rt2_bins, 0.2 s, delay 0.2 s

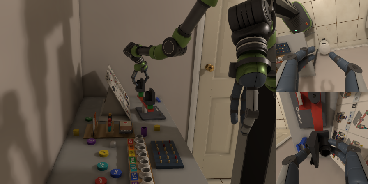R 183 -753 177, -2 -12 -99, 98 -21 1, 34, tips 0 -26 145, 12 25 146, -12 25 146. L 438 316 366, 0 0 -100, 57 82 0, 36, tips 0 27 146, 12 -26 147, -12 -26 147. Base. Camera 862 673 578, -41 -87 -28, -91 42 2

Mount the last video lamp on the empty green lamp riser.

0 128 128 127 128 128 128 217 128 128 128 128 128 128 128 128 128 128 128 128 128 128 128 182 128 128 128 128 128 128 128 128 128 128 128 128
